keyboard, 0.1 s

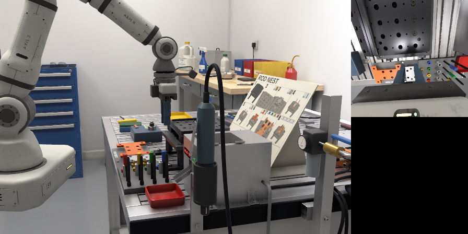R -32 249 1112, 0 100 0, 25 0 -97, 23. Camera 1190, 0 21 98, 100 1 0

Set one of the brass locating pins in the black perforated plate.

> a11 f12 s14
